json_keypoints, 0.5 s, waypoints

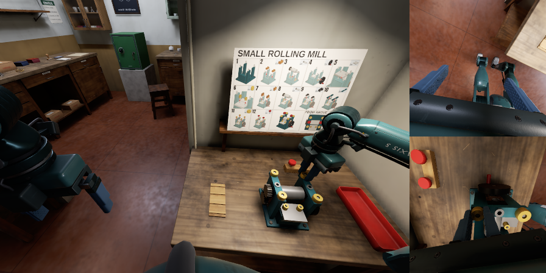R 397 -383 149, 0 0 -100, -100 -4 0, 22. L 290 221 270, -1 0 -100, 0 -100 0, 110. Base. Camera 115 -10 559, 78 -9 -61, -12 -99 0
{"right": {"points": [396.6, -383.5, 268.6, 418.2, -382.2, 148.7, 376.0, -384.1, 148.5]}, "left": {"points": [290.3, 221.4, 390.1, 289.6, 156.0, 270.4, 289.6, 286.0, 269.9]}, "base": [0.0, 0.0, 0.000]}

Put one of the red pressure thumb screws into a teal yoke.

{"right": {"points": [397.0, -384.0, 275.1, 426.0, -381.6, 155.2, 368.9, -385.5, 155.0]}, "base": [0.0, -0.1, 0.000]}
